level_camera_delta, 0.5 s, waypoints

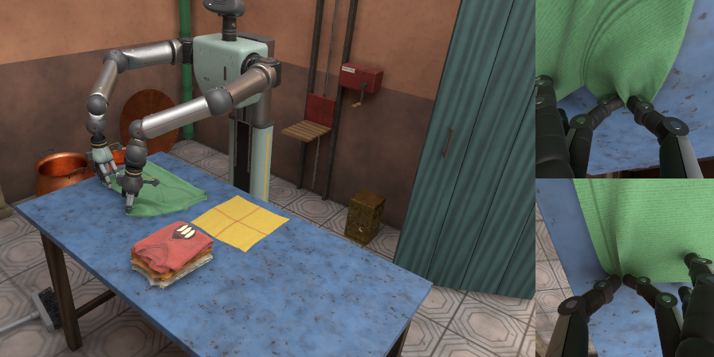R -620 895 1541, 2 100 -3, 77 -3 -64, 0, tips 0 -13 145, 23 77 145, 0 5 147, -23 77 145. L -463 896 1340, -20 98 -1, 22 3 -98, 0, tips 0 11 145, 23 -89 140, 0 -7 147, -23 -84 143. Base. Camera 1716, 3 48 87, 100 -6 0

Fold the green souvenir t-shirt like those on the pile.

R500489502495500502499t500511495i500500500m500481490r500500500 L500485496500497501501t500487494i500500500m500520490r500495497 B500500500
